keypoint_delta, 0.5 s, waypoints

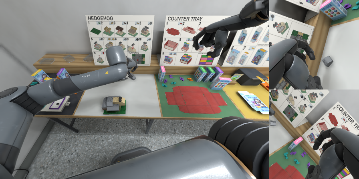R 282 190 354, 1 100 0, -25 1 97, 23, tips 17 19 108, 26 74 109, 6 44 74, -13 40 66. L -40 381 449, -22 95 24, -62 5 -78, 25, tips 17 -18 108, 27 -75 109, 6 -44 75, -13 -40 66. Head -14 51. Camera 494, 0 77 63, 100 0 0

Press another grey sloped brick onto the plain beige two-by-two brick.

R501500500500501496498501504t500500500i499500500m500500500r500500500 L540567567461483496442478517i501501500m500500500r500500500
